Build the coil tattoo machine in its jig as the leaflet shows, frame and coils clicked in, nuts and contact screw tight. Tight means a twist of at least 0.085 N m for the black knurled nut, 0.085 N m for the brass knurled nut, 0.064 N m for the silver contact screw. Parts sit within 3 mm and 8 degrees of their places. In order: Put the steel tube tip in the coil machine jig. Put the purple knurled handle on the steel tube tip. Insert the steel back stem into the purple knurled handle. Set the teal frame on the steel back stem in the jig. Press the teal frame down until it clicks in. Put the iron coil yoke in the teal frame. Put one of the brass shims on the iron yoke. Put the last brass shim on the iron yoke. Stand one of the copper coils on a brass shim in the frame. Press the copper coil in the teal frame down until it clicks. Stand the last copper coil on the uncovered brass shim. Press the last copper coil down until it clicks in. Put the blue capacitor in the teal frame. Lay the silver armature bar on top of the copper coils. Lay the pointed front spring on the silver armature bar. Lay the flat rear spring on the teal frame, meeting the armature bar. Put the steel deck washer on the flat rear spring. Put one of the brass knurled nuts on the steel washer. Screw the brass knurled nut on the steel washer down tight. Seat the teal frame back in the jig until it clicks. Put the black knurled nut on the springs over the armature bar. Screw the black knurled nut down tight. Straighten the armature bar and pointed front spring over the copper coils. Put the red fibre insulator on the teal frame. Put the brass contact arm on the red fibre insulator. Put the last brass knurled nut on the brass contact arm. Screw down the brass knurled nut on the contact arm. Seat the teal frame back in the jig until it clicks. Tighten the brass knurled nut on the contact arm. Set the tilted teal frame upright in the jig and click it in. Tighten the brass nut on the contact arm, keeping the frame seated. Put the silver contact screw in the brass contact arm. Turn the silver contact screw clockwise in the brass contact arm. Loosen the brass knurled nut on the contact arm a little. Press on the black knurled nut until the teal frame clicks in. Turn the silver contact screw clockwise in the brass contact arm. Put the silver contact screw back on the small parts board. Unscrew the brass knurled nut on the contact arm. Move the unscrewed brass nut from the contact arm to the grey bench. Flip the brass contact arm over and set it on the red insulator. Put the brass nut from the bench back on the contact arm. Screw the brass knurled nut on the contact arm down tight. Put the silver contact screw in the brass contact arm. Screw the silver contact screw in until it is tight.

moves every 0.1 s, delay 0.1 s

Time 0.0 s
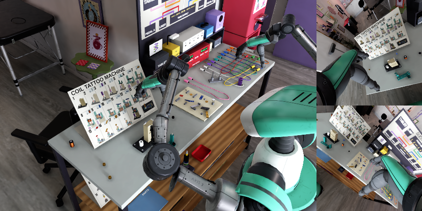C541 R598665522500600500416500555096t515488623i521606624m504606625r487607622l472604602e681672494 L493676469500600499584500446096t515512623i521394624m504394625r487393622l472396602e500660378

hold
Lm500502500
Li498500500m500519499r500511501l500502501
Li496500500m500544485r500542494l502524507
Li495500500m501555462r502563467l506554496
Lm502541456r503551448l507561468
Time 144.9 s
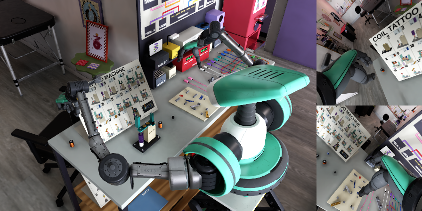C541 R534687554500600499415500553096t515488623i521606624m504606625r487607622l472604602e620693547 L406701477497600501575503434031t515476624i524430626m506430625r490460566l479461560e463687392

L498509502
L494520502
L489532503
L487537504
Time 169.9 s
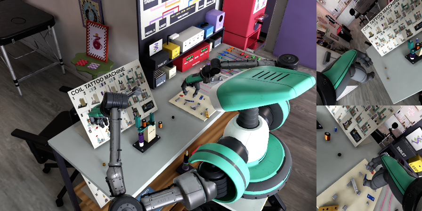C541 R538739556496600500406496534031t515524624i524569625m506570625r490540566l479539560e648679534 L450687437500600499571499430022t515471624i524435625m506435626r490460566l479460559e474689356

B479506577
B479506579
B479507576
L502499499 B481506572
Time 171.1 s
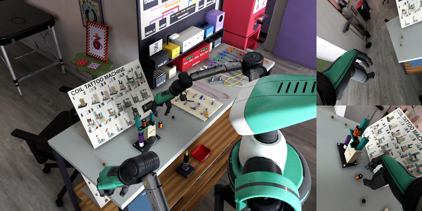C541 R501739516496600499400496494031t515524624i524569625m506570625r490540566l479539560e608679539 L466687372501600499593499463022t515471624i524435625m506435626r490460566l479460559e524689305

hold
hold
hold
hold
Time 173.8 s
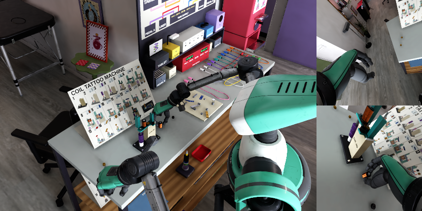C541 R500754515497600498400497492019t515530624i524564625m506563625r490540566l479539560e605686540 L466687372501600499593499463022t515471624i524435625m506435626r490460566l479460559e524689305

Rt500504500i500496500m500495500
Rt500499500i500496500m500499500
Ri500495500m500500499
Rt500502499i499500500m500498499
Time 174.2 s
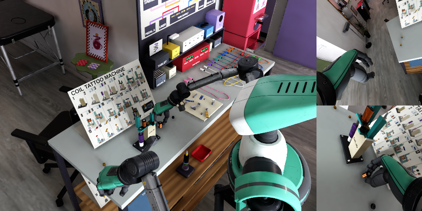C541 R500754515497600498400496492014t515531625i524560625m506560626r490540566l479539560e605686540 L466687372501600499593499463022t515471624i524435625m506435626r490460566l479460559e524689305

Rt500510497i499498499m500495498r500500499l500500499
Rt501516496i499497498m500493497r500500497l500500497
Rt501512497m500494498l501500497
Rt500512497i499495498m500493497r500500497
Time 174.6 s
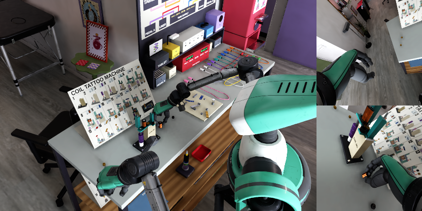C541 R500754515497600498400497492012t516532624i523559625m506559625r490540565l479539559e605686540 L466687372501600499593499463022t515471624i524435625m506435626r490460566l479460559e524689305

Ri499494498r500500497l501501497
Rt500512496
Rt500513496r500500497l500500498
R500498500m499492497r500501497l500500498
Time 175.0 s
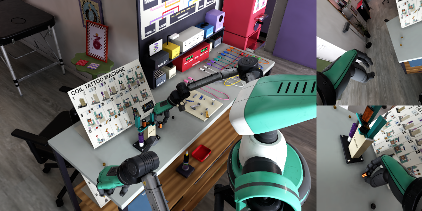C541 R500754515497600498400497492011t516533624i524559625m507559625r490540561l479540555e605686540 L466687372501600499593499463022t515471624i524435625m506435626r490460566l479460559e524689305

R500493500t500514496i499494498l500500498
R500486500r500501497l500501498
R500482500l500501498
R501481500i499493498r500501498
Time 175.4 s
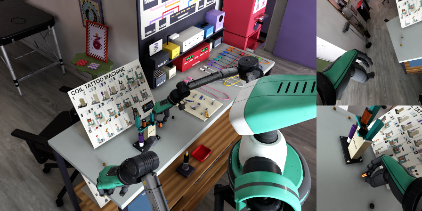C541 R500751515497600498400496492011t516533624i524559625m506559625r490541557l479540552e606684540 L466687372501600499593499463022t515471624i524435625m506435626r490460566l479460559e524689305

R501487500t500515495m500492496l500501499
Rm500491496r499502499
hold
Rt500516495
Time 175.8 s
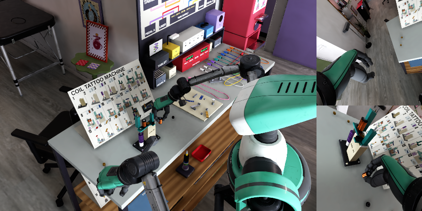C541 R500747515497600498400497492011t516533624i524559625m506559625r490543556l478541551e606683540 L466687372501600499593499463022t515471624i524435625m506435626r490460566l479460559e524689305

hold
R499494499500501500500
R498483497500502500500
R497470494500504500500
R496460492500506500500
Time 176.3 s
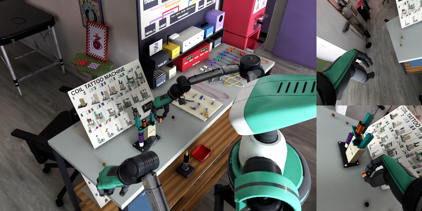C541 R499743515497600498400496494011t516533624i524559625m506559625r490543556l478541551e606683540 L466687372501600499593499463022t515471624i524435625m506435626r490460566l479460559e524689305

R495454491500508500500
R495450490500509499500
R494449490501509499500
R493449488501510499500
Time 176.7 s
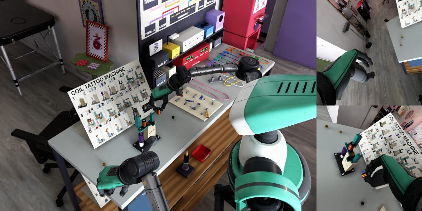C541 R497724511497600498400497505010t516533624i524559625m506559625r490543556l478541551e604686540 L466687372501600499593499463022t515471624i524435625m506435626r490460566l479460559e524689305

R492457487500513499500
R491470485499516499500
R490483482500517499500
R488491478500518499500
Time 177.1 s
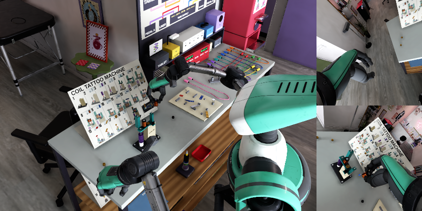C541 R494709506497600499403498524010t516533624i524559625m506559625r490543556l478541551e588698539 L466687372501600499593499463022t515471624i524435625m506435626r490460566l479460559e524689305

R487495477500518499500
R487498478500518499500
R488500480500518499500e465499486
R490501483500519500500e471493488
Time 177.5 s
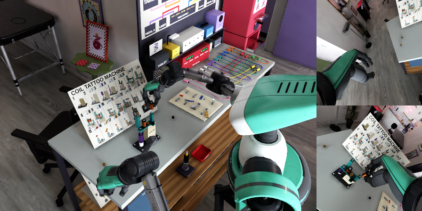C541 R489707497498600499412499547010t516533624i524559625m506559625r490543556l478541551e570702534 L466687372501600499593499463022t515471624i524435625m506435626r490460566l479460559e524689305

R492507486501516500500e480490492
R493518487501511500500e489492496
R494526490500506500500e499493501
R497529495e506498504
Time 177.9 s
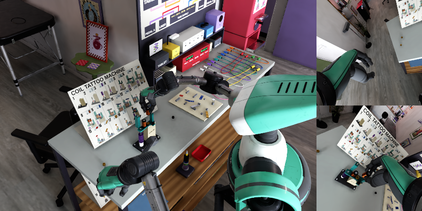C541 R485712491498600500423498564010t516533624i524559625m506559625r490543556l478541551e561699530 L466688372501600499593499463022t515471624i524435625m506435626r490460566l479460559e524689305

R500522499
R501512500
hold
hold
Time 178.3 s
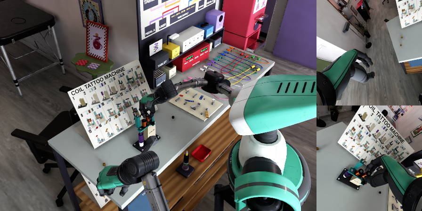C541 R485719491498600500423499564010t516533624i524559625m506559625r490543556l478541551e563699531 L466687372501600499593499463022t515471624i524435625m506435626r490460566l479460559e524689305

hold
R500501501
R500503501500501500500
R500504501
R500504500
R500503500
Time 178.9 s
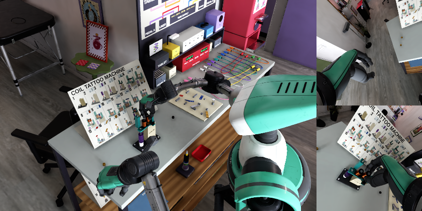C541 R485720491498600500424499565010t516533624i524559625m506559625r490543556l478541551e563700531 L466687372501600499593499463022t515471624i524435625m506435626r490460566l479460559e524689305

R500504500
R500504500
R500505500
R500505500i498492497m500490495
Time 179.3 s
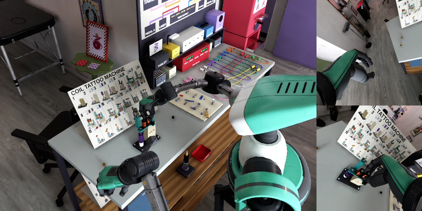C541 R485722491498600500424499565011t516533624i524559625m506559625r490543556l478541551e564701532 L466687372501600499593499463022t515471624i524435625m506435626r490460566l479460559e524689305

hold
hold
hold
Rt499508498i499497499m499495498
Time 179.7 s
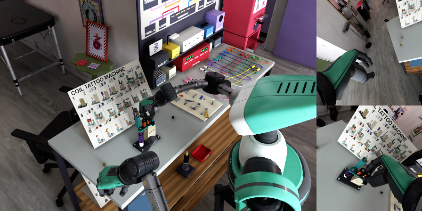C541 R485723491498600500424499565011t516533624i524559625m507558625r490543556l478541551e564701532 L466687372501600499593499463022t515471624i524435625m506435626r490460566l479460559e524689305

Rt500501500i501500500m499500500
Rt500499500i500501500m500501500
Rt500499500i500502500m501502500
Rt500498500i500502500m501502500
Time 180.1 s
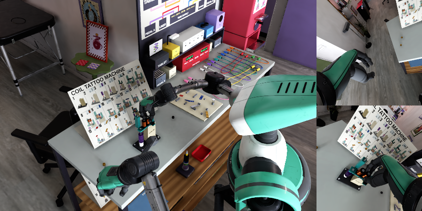C541 R485723491498600500424499565013t516531625i524560625m506560625r490543556l478541551e564701532 L466687372501600499593499463022t515471624i524435625m506435626r490460566l479460559e524689305

Rt500498500i500503500m500503500
Rt500497500i500503500m500504500
Rr500499502l500499501
Ri500502500r501497503l501497503
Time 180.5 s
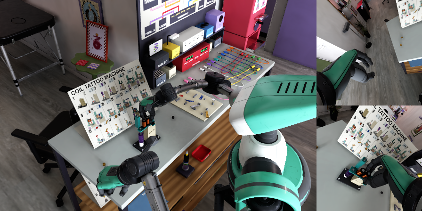C541 R485723491498600500424499565020t516528625i524563625m507564625r490543556l478541551e564701532 L466687372501600499593499463022t515471624i524435625m506435626r490460566l479460559e524689305

Rt500500499r500499505l501498505
R501498500r500499503
R501494500r500500502
R500489500t499500500r500501504l500500502
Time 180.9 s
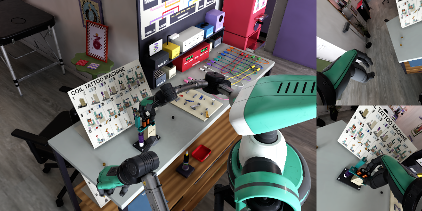C541 R485723491498600500424499565022t516528624i524565625m507565625r490541561l479539556e564701532 L466687372501600499593499463022t515471624i524435625m506435626r490460566l479460559e524689305

R500485500r500501504
R500486500l500500502
Rr500499501
Rr500499501l501500502
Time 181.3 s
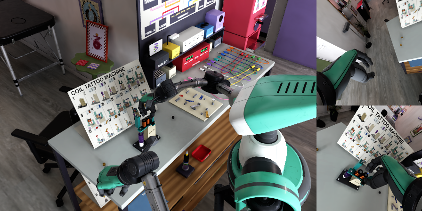C541 R485718491498600500424499565022t515528624i524565625m507565625r490542565l478539558e562699531 L466687372501600499593499463022t515471624i524435625m506435626r490460566l479460559e524689305

hold
Rr500499501
R500499500500500501500
R499498501502500503500
R498497502504500505500
R497497503506500506500
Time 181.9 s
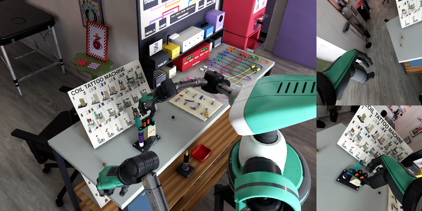C541 R484718491496600501424496565022t515528624i524565625m507565625r490540566l479539560e563699531 L466687372501600499593499463022t515471624i524435625m506435626r490460566l479460559e524689305

R497496503506500507500
R496496503507501507500
R497497503506500507500
R497498502505500506500
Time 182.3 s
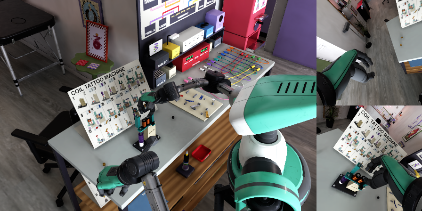C541 R482716493486599510425483564022t515528624i524565625m507565625r490540566l479539560e564699532 L466687372501600499593499463022t515471624i524435625m506435626r490460566l479460559e524689305

R498500502504500504500
R499503501503500502500
R500506500
R500505500
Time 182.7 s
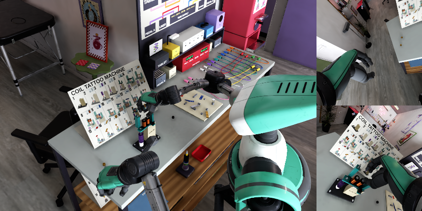C541 R482716494481597515426476563022t515528624i524565625m507565625r490540566l479539560e564700532 L466687372501600499593499463022t515471624i524435625m506435626r490460566l479460559e524689305

hold
hold
hold
hold
R500501501
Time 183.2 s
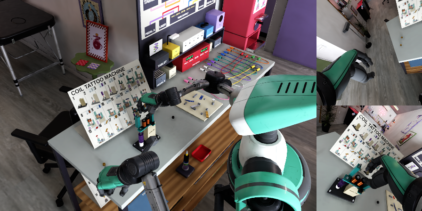C541 R482717494481597515426476563022t515528624i524565625m507565625r490540566l479539560e564700532 L466687372501600499593499463022t515471624i524435625m506435626r490460566l479460559e524689305

hold
hold
Rt500500501
hold
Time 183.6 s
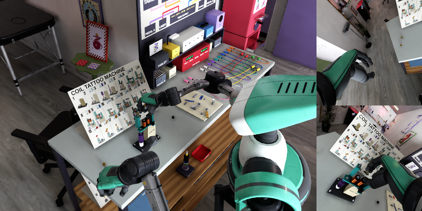C541 R482717494481597515426476563021t515528624i524565625m507565625r490540566l479539560e565700532 L466687372501600499593499463022t515471624i524435625m506435626r490460566l479460559e524689305

hold
hold
R500504501
R500507501t500499500
R500510501
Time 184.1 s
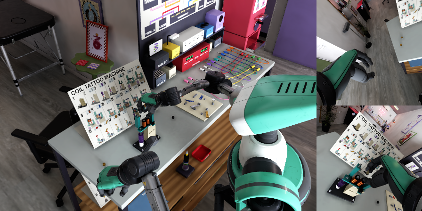C541 R482717494481597515426476563021t515529625i524565625m507565625r490540566l479539560e565700532 L466687372501600499593499463022t515471624i524435625m506435626r490460566l479460559e524689305

R499512501
R499512502t499495501
R499513502t499493501
R498514503
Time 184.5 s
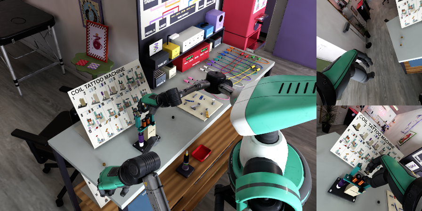C541 R482718493480597515426476563016t516534623i524565625m507565625r490540566l479539560e565701532 L467687372501600499593499463022t515471624i524435625m506435626r490460566l479460559e524689305

R498515503t499490502
R498515503t499489503
Rt499487503
R497516503t499486504
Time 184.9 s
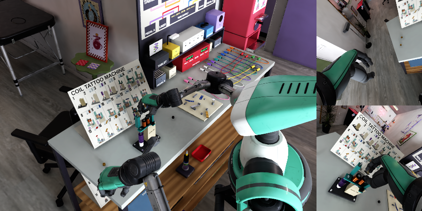C541 R482719493480597514426475563015t516534622i524565625m507565625r490540566l479539560e565701532 L467687371501600499593499463022t515471624i524435625m506435626r490460566l479460559e524689305

Rt499484504
Rt499483504
R497517503t499482504
Rt498481504
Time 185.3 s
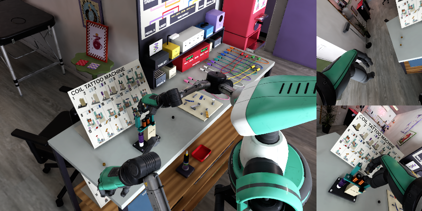C541 R482718493480597514426475563016t516534623i524565625m507565625r490540566l479539560e565701532 L467687371501600499593499463022t515471624i524435625m506435626r490460566l479460559e524689305

Rt498480504
Rt498479503
R498517503t498479503
Rt498478503
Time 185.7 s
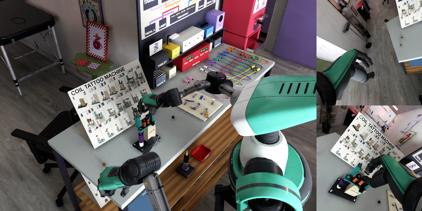C541 R482718493480597514427475563017t516532623i524565625m507565625r490540566l479539560e565701532 L467687371501600499593499463022t515471624i524435625m506435626r490460566l479460559e524689305

Rt498478503
Rt497477503
Rt497477502
Rt497477502
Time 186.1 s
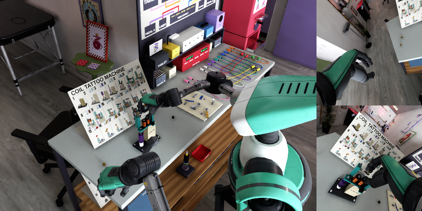C541 R482718493480597514427475563019t516531624i524565625m507565625r490540566l479539560e565701532 L467687372501600499593499463022t515471624i524435625m506435626r490460566l479460559e524689305

R499515503t497476502
R499509502
R499504502t496476502
R499498501501500499500
R501494500
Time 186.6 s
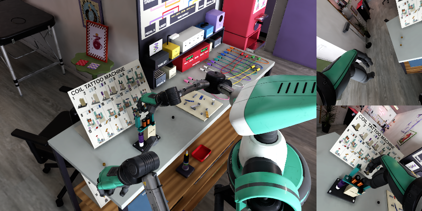C541 R481718494481597514426476563024t516526625i524565625m507565625r490540566l479539560e565701532 L466687372501600499593499463022t515471624i524435625m506435626r490460566l479460559e524689305

R502490498t497487500
R501487499t501513499
Rt502519499
Rt502516499
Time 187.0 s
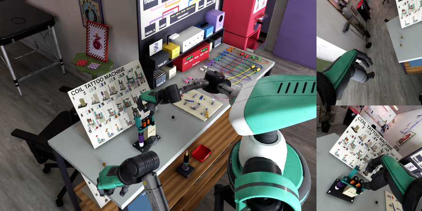C541 R482714494481597515426476563034t513516626i524565625m507565625r490540566l479539560e564700532 L466687372501600499593499463022t515471624i524435625m506435626r490460566l479460559e524689305

Rt501508499
hold
Ri500501500
Rt500497501i499507502m499497498
Rt500484502i498520503m498485486
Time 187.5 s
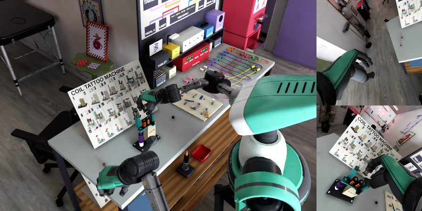C541 R481714494481597515426476563022t515528625i524565625m507565625r490540566l479539560e564699532 L466687372501600499593499463022t515471624i524435625m506435626r490460566l479460559e524689305

Rt500470501i495531501m499479468
Rt500466498i495532497m500484457
Rt501475496i494520495
Ri496509497m501499485
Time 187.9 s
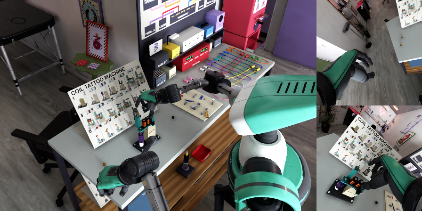C541 R481714494481597515426476563061t515496625i519601626m506543585r490540566l479539560e564699532 L466687372501600499593499463022t515471624i524435625m506435626r490460566l479460559e524689305

Rm501500495
Rm500501496
Rm500501497
R500499500t500507502i500497501
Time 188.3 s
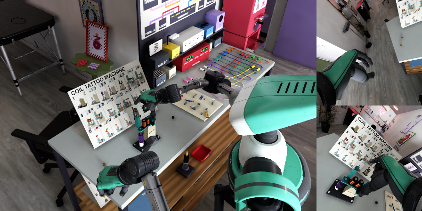C541 R481714494481597515426476563072t515488623i516605624m506544575r490540566l479539560e564699532 L466687372501600499593499463022t515471624i524435625m506435626r490460566l479460559e524689305

R500494502500498500500t499513502i499492502
R500488506499495499500t499515501i499489501
R500484513499490497500t500511500i500488501
R500483519499486496500t500508499i500489499
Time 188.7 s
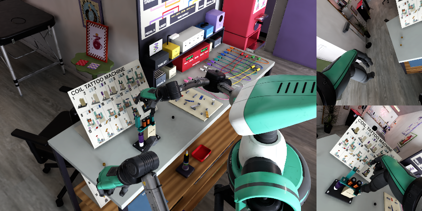C541 R481711495482597513423477560053t515502625i515595626m506544575r490540566l479539560e565699532 L466687372501600499593499463022t515471624i524435625m506435626r490460566l479460559e524689305

R499486522499483496500t500510500i500489500
R499490523498482496500t500513500i500489500
R499496524498482496500t500512500i500488500
R499500524498482496500t500510500i500488500
